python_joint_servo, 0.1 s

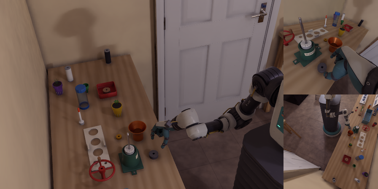R joints -6 23 122 -12 -88 90, 402 -392 926, 39 9 -92, 24 -97 0, 38, tips 15 11 124, 15 83 126, 6 44 74, -10 40 66, -21 39 59. Torso joints 391. Base. Camera 850 554 2097, -29 -71 -64, -91 41 -5
arm.servo_j([-0.112, 0.398, 2.127, -0.215, -1.539, 1.572])
arm.gripper.move(0.038)
arm.move_thumb(0.015, 0.011, 0.124)
arm.move_index(0.015, 0.083, 0.126)
arm.move_middle(0.006, 0.044, 0.074)
arm.move_ring(-0.010, 0.040, 0.066)
arm.move_little(-0.021, 0.039, 0.059)
torso.move(0.391)
base.move(0.000, 0.000, 0.000)

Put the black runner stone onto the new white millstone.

arm.servo_j([-0.113, 0.368, 2.085, -0.241, -1.496, 1.565])
arm.move_thumb(0.015, 0.010, 0.124)
arm.move_index(0.015, 0.084, 0.126)
arm.move_middle(0.006, 0.044, 0.073)
